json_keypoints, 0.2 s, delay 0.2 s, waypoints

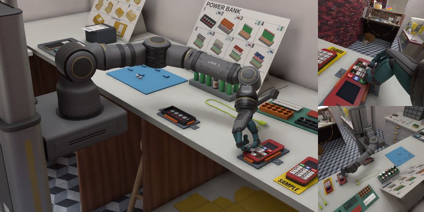R 327 -472 20, -1 -57 -82, -100 1 1, 5, tips 15 27 91, 15 52 92, 6 36 59. Base. Camera -500 -1088 640, 57 70 -44, 78 -63 0
{"arm": {"points": [328.5, -403.7, 118.6, 339.3, -472.4, 20.0, 314.4, -472.1, 20.2], "thumb": [15.0, 26.6, 90.7], "index": [15.2, 51.7, 92.0], "middle": [5.7, 36.3, 59.0]}, "base": [0.0, 0.0, 0.000]}

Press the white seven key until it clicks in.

{"arm": {"points": [330.2, -417.9, 127.1, 339.4, -472.9, 20.2, 315.0, -471.8, 20.3], "thumb": [15.1, 26.6, 90.7], "index": [15.2, 51.8, 91.9], "middle": [5.7, 36.3, 61.0]}, "base": [-0.1, -0.7, 0.000]}
